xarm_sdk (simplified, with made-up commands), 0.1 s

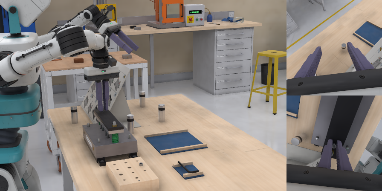R 391 -120 146, 0 0 -100, -94 -33 0, 12. L 556 192 322, 67 -37 -64, -48 -88 0, 72. Base. Camera 307 -1744 636, 14 95 -27, 99 -16 -3
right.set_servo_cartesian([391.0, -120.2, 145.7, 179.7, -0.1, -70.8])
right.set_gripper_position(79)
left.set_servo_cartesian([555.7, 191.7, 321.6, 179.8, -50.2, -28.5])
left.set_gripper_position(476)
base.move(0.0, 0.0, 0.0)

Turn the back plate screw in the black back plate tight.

right.set_servo_cartesian([388.1, -119.1, 145.7, 179.8, 0.0, -97.6])
right.set_gripper_position(0)
left.set_servo_cartesian([555.6, 192.2, 321.7, 179.8, -50.3, -28.5])
base.move(0.0, 0.1, 0.0)
